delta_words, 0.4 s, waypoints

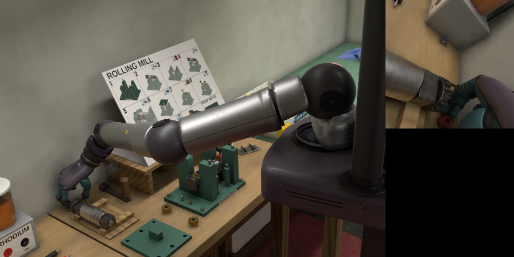R -391 780 1223, -12 97 23, -88 0 -48, 24, tips 15 27 124, 24 66 126, 6 67 125, -10 40 66, -21 39 59. Camera 798, -3 42 91, 100 6 0

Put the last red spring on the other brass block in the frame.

R right 1 down 1 near 1 close 12t500505500i500492499m500494500r500500500l500500500
